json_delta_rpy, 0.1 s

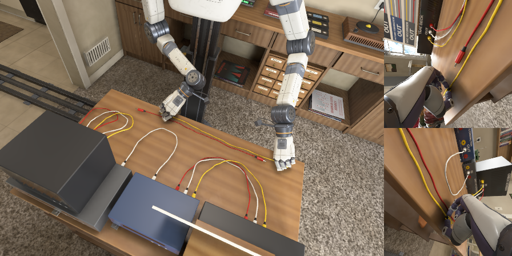R 301 -56 800, -4 -55 -83, 100 -7 0, 1, tips 17 35 106, 19 57 107, 7 44 65, -10 41 58, -21 41 53. L 369 505 800, 7 55 -83, -99 12 0, 1, tips 18 -34 106, 18 -57 107, 6 -43 67, -10 -40 60, -21 -40 54. Camera 916 187 1572, -60 -10 -79, -30 95 10

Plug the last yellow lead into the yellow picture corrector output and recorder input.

{"right": {"grip": 0.00}, "left": {"grip": 0.00, "middle": {"middle_x": 0.0, "middle_y": 0.0, "middle_z": -1.8}}}
